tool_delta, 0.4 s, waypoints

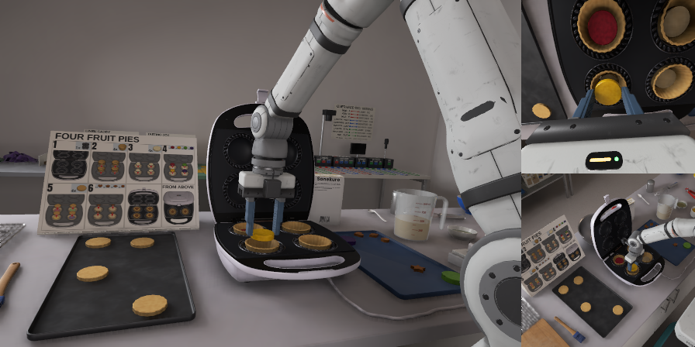R 20 222 689, -1 100 0, 95 1 30, 49. Base. Camera 327, 1 15 99, 100 -7 0

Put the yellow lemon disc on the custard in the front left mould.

R499501516499501500511 B500500500
